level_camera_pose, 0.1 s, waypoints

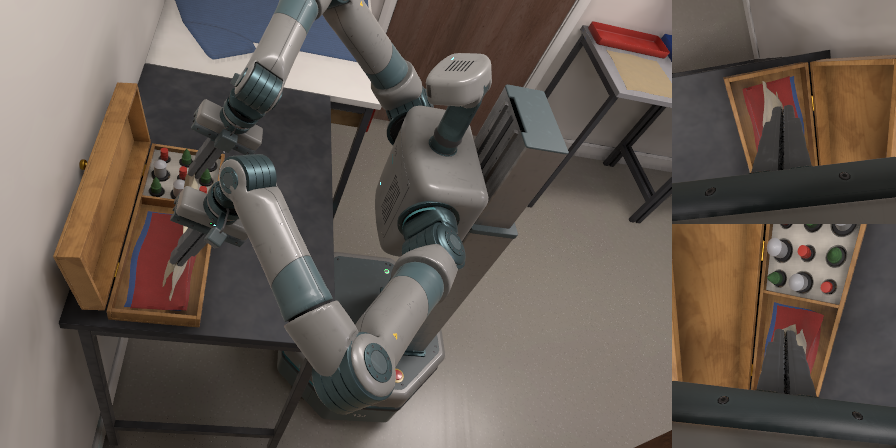R -98 869 809, -40 92 -1, 92 40 2, 2. L -94 869 587, -39 92 -1, -92 -39 -2, 2. Base. Camera 1054, 18 76 63, 97 -23 0
R475717452460592499592540502002 L477717397461592499408461498002 B500500500

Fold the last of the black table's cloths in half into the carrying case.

R465720452454589499589546502002 L466720396456590499410456498002
